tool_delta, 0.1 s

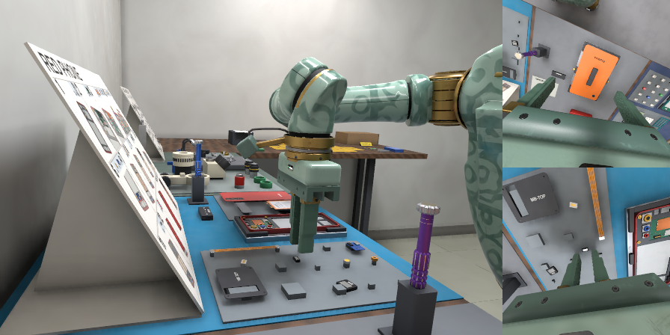R 82 190 485, 0 100 0, -26 0 97, 21. L 231 -14 150, 0 100 0, 40 0 -91, 110. Base. Camera 221, 1 18 98, 100 -5 0

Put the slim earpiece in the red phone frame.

R500501502500500500500 L500500500 B500500500
